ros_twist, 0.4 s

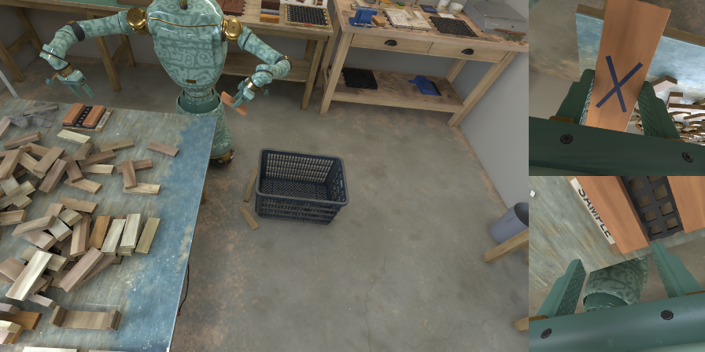R 474 -442 870, -3 28 -96, -30 -92 -26, 71. L 489 285 920, -1 -60 -80, 100 0 -1, 46. Base. Camera 1624 370 1788, -62 6 -78, -2 100 10

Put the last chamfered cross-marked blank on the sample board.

right_twist: {linear: {x: 0.007, y: 0.297, z: 0.096}, angular: {x: 1.00, y: 0.48, z: -0.89}}
right_gripper: {position: 0.071}
left_twist: {linear: {x: -0.010, y: -0.213, z: 0.020}, angular: {x: -0.76, y: 0.01, z: 0.00}}
left_gripper: {position: 0.036}
cmd_vel: {linear: {x: 0.000, y: 0.000}, angular: {z: 0.000}}
